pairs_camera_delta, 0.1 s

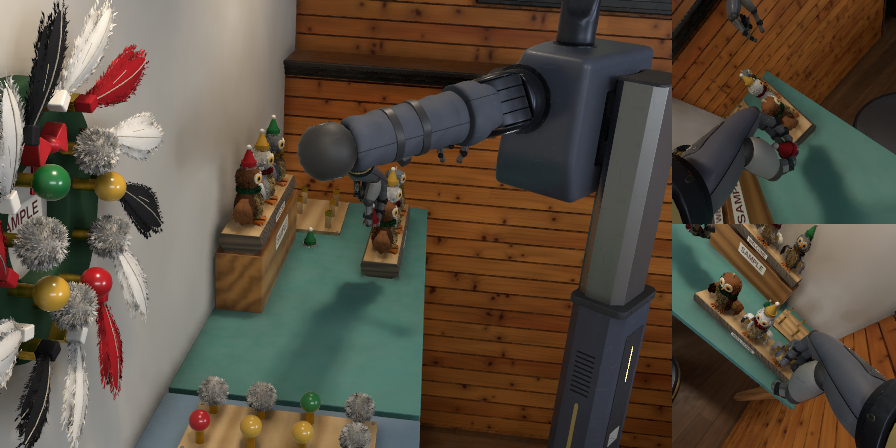R 294 -169 2009, -5 93 37, -100 -4 -5, 14, tips 14 26 125, 15 68 125, 6 43 74, -10 41 66, -21 39 59. L 79 -14 1703, -5 93 35, -39 31 -87, 21, tips 15 -27 124, 23 -62 125, 6 -63 125, -10 -43 56, -22 -42 51. Base. Camera 775, 5 -93 -37

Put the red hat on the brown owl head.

R: position x=+0 y=+0 z=+0 grip=+1 thumb thumb_x=+0 thumb_y=+1 thumb_z=+0 index index_x=+0 index_y=+0 index_z=+0 middle middle_x=+0 middle_y=+0 middle_z=-1 ring ring_x=+0 ring_y=+0 ring_z=+0 little little_x=+0 little_y=+0 little_z=-1 | L: position x=+10 y=-27 z=+34 rotation rx=+0.2 ry=-0.1 rz=-0.1 grip=-15 thumb thumb_x=+1 thumb_y=-10 thumb_z=-2 index index_x=-1 index_y=+6 index_z=-2 middle middle_x=+0 middle_y=+3 middle_z=-1 ring ring_x=-1 ring_y=+0 ring_z=+0 little little_x=+0 little_y=+0 little_z=+0 | base forward=+0 left=+0 turn_left=+0.0
